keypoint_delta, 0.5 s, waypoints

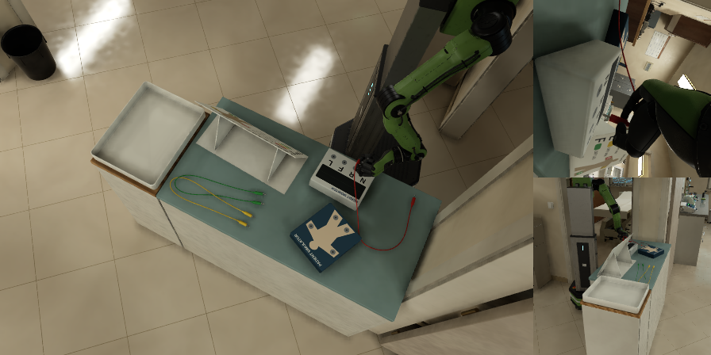R 392 1581 737, -89 28 37, -40 -7 -91, 1, tips 19 35 107, 19 57 108, 6 45 64, -10 43 57. Base. Camera 2526, 3 92 39, 100 -3 0

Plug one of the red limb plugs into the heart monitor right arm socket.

R499512498501497503504497511t501503499i500497498m500500500r500500501 B500500500
